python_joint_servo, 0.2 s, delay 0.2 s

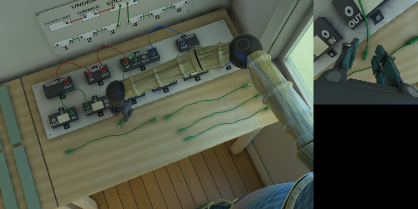R joints 83 11 70 81 86 68 135, 752 126 54, 0 0 -100, -89 -46 0, 42. Torso joints 776. Camera 224 287 1571, 30 -19 -94, -53 -85 0
arm.servo_j([1.444, 0.189, 1.227, 1.413, 1.500, 1.195, 2.358])
arm.gripper.move(0.042)
torso.move(0.776)

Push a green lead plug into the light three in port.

arm.servo_j([1.460, 0.161, 1.193, 1.423, 1.456, 1.214, 2.397])
arm.gripper.move(0.017)
